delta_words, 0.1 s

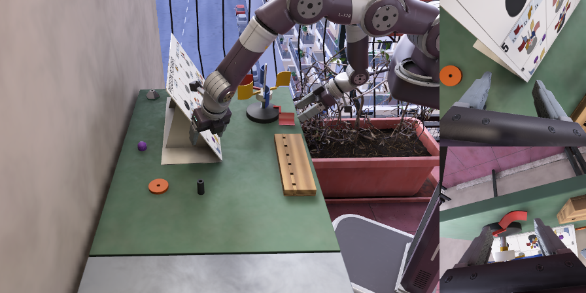R 280 734 1161, -73 68 6, -8 0 -100, 73. L -48 656 912, -19 91 37, 89 0 46, 74. Base. Camera 781, -1 61 79, 100 1 0

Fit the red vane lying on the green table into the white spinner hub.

R left 15 down 13 near 1 L right 0 B500500500
